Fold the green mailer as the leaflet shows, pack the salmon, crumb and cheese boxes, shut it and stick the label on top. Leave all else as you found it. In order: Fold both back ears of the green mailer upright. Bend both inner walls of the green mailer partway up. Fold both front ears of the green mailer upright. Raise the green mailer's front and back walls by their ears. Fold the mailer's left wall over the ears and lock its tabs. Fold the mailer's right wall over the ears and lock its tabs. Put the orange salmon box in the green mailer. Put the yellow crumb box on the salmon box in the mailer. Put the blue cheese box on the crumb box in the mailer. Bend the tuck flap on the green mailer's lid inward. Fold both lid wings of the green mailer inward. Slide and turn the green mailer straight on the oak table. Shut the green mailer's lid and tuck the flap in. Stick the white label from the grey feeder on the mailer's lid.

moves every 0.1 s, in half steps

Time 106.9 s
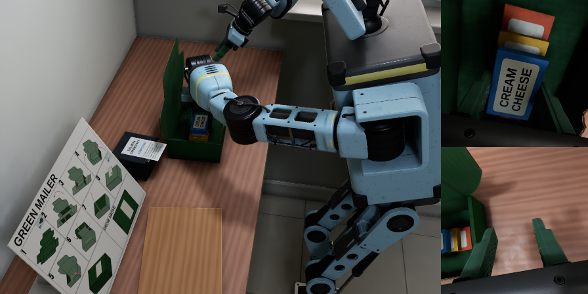C542 R499740637443582506511500599044e586691686 L486771583500600500599500488052e518708513

L498500499500498500527
hold
hold
hold
L502494501
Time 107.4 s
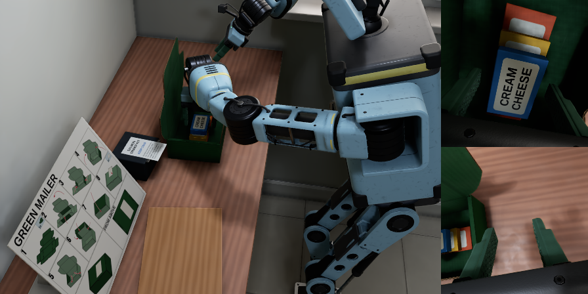C542 R499740637443582506511500599044e586691686 L486771583500600500599500489079e518708513

L503462500
L504428495501500498500
L501410481507500497500
L498412462514500498500e465468425
L493424438521500498500e462480391
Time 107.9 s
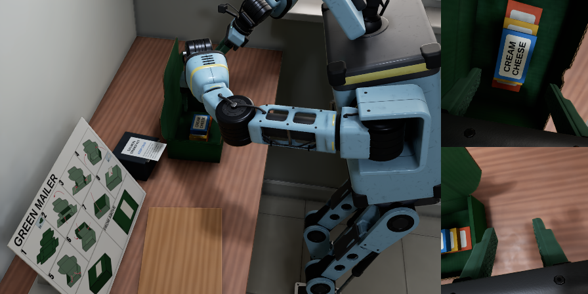C542 R499740637443582506511500599044e586691686 L486752578500600507599500489079e512701504

L492440423525502496500
L490448414529500494500
R498496496 L492448413531500495500
R487476473500500493500 L493448414531500495500
R476454448499500484500 L489448416529500494500
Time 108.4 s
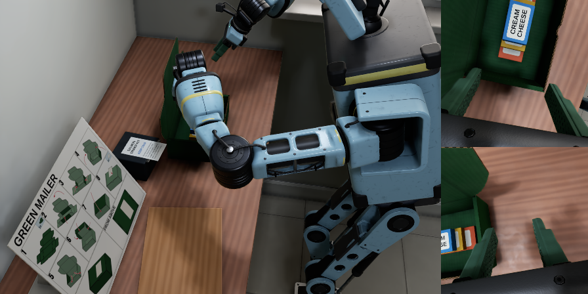C542 R497737633446584506511500599044e583691685 L484737555504594534599500489079e509703470

R468440432498500482500 L478450418528500495500e520502401
R464434427498500479500 L463450424525500496500
R465432425498500479500 L440458447518502496500
R467432427498500479500e401466443 L417472472511502498500
R465432428498500479500e408458436 L410486494506500499500
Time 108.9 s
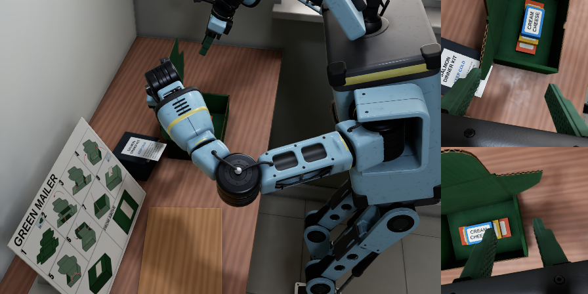C542 R488721615461592505512500599044e556686673 L472727541507587549599499488079e512702455

R464432427498500479500e414456428 L422500505
R465432425497498480500e423456422 L456522517
R465434425497498480500 L487542525
R463446429498500482500 L502552528
R456460434498500486500 L503546527
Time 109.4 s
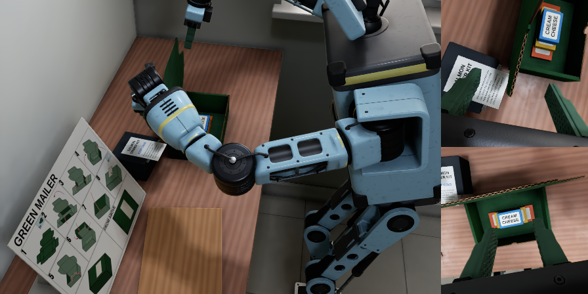C542 R478704596480598503511500599044e535674651 L461734545507586550599499488079e510703464

R452484443499500492500 L502528518
R449504451
R449514458
R453514463
R470510476
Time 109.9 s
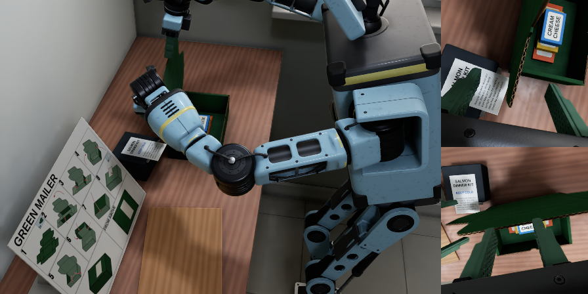C542 R464704582484599502511500599044e526672633 L461737547507587550599499488079e510705465

hold
R500500500
hold
hold
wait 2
R500498500
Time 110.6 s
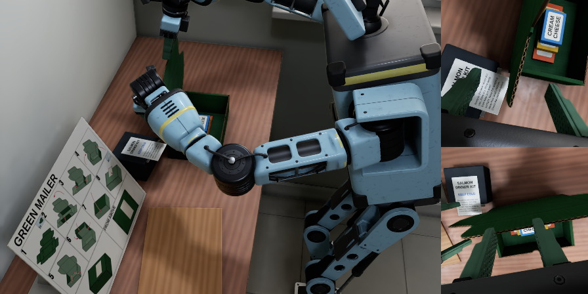C542 R464704582483599502511500599044e525672632 L461737547507587550599499488079e510705465

hold
hold
hold
R496506499 L497500500500500500460
R493510500 L496500499498498499460
R492514501 L494500501500498497460
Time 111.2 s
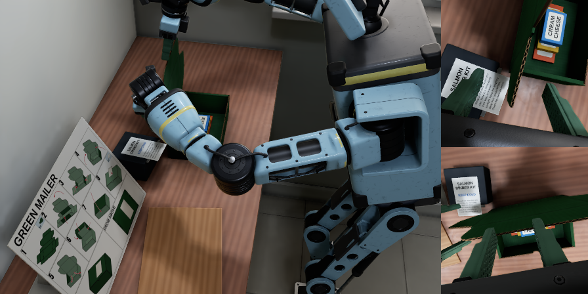C542 R463705581483599502511500599044e525673631 L461737547507587549599499489065e510704466

R494514501 L494500501501498498460
R503514500499500502500 L497500500500500500460
R514512498499500504500 L500500500500500500463
R524512498501500508500e512502528
R528514498502500514500
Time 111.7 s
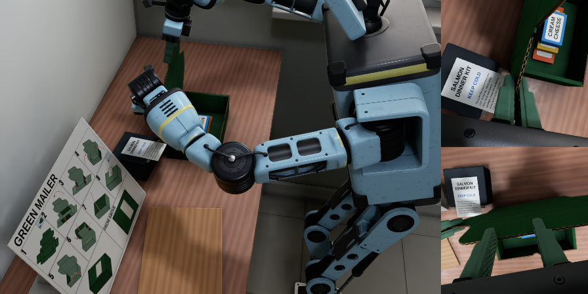C542 R465707581479598503511500599044e526674635 L461737547507587550599498489003e510704466

R531516498502500518500
R538522498502500521500
R544530497500502517500
R547540497500502510500
R541552498
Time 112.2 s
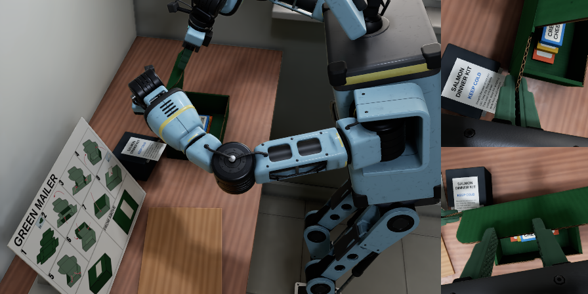C542 R475712580463593504511500599044e530677644 L461737547507587550599498489002e510704466

R533562499500500500500
R519568501
R506570502e503530510
R490566503
R479562505
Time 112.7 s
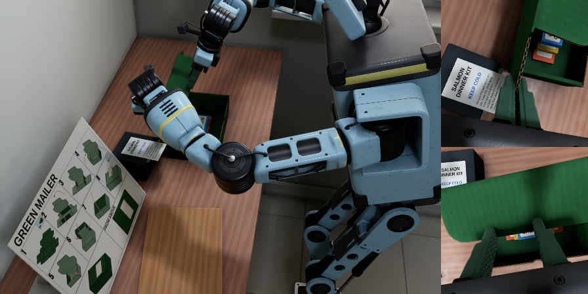C542 R480726579463593504511500599044e531685647 L460737547507587550599498489002e510704466

R468552507
R468538504
R502498501
R542460500
R557442517499500502500
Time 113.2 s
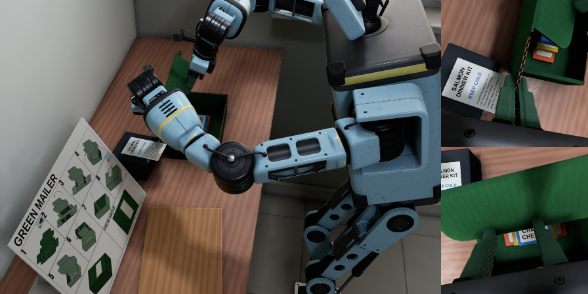C542 R477733580463593504511500599044e531687647 L460737547507587550599498490002e510704466

R557446541500500503500e534470549
R541462574500500503500e551478566
R524476596500500503500e565490577
R516484608500500503500
R515484609500500503500
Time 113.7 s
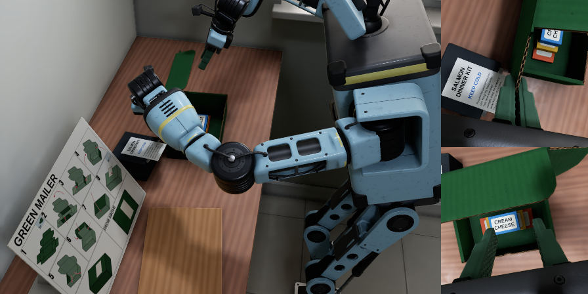C542 R488722597461592504511500599044e546683665 L460737547507587550599498490002e510704466

R511486604499494504500
R506488598499484504500
R494494577499470504500
R481500550499458504500
R475504528498452503500
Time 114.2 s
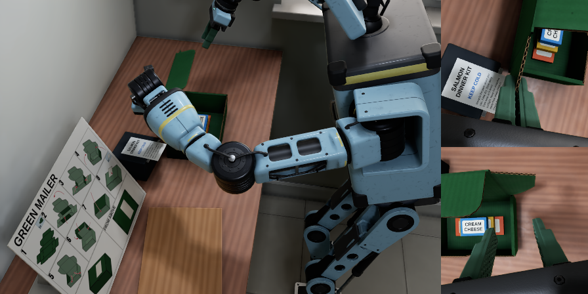C542 R489719622457590496494501600044e565685678 L460737547507586550599498490002e510704466

R474506518498450503500e519502508
R475506514499450504500
R475506511499450504500
R476508510498450503500
R476508510499450502500
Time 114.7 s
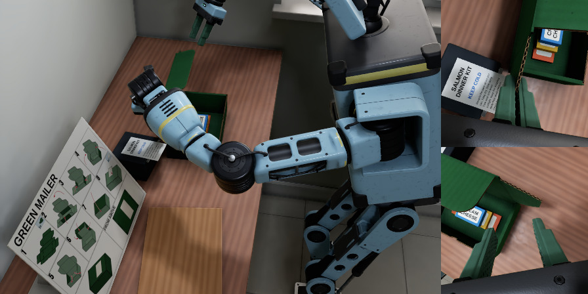C542 R483721626462589475450503587044e567687679 L460737547507587550599498490002e510704466

R475506511498448503500
R476506512498448503500
R476508512499450504500
R476508512499450504500
R479508512498450503500e462500477
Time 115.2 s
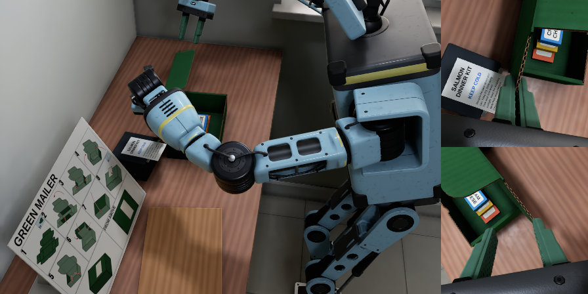C542 R476723630479588457413504550044e559690675 L460737547507587550599498490002e510704466

R478508514498450503500
R478508514499452504500
R482508512500456503500
R490506507500472503500
R496502502
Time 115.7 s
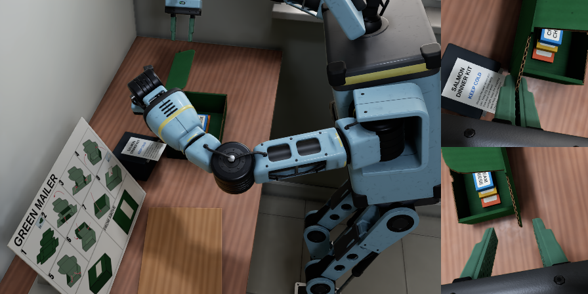C542 R471725633496586450401503512044e549690668 L460737547507587550599498490002e510704466

R500500503500500500500
hold
hold
R488530486
R480556473501498498500
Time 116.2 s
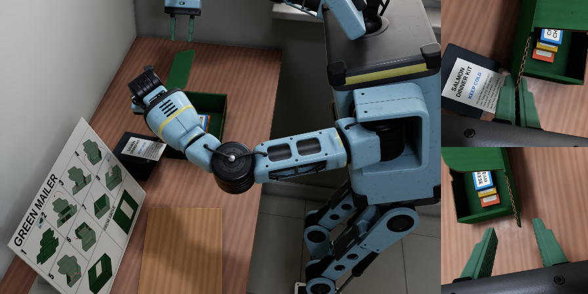C542 R471725633496586450401502512044e548691667 L460737547507587550599498490002e510704466

R483564466
R491550471500500500500
R497530483
hold
R500500500
